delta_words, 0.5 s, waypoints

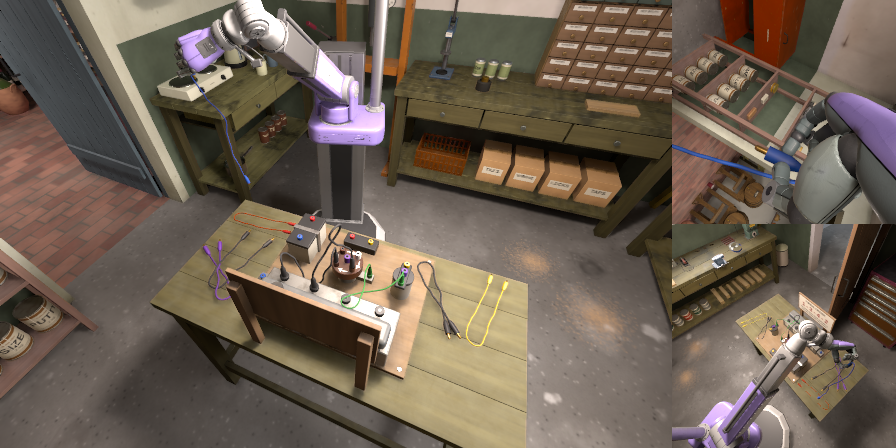R -399 295 865, -71 40 58, -57 15 -81, 0, tips 19 36 104, 19 59 104, 7 33 74, -8 30 67, -17 31 60. Base. Camera 1762, -2 72 69, 100 2 0

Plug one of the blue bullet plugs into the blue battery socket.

R right 1 down 116 near 29 tipaway 2 tipright 1t500504497i501494496m500500496r500500497l500500498 B500500500
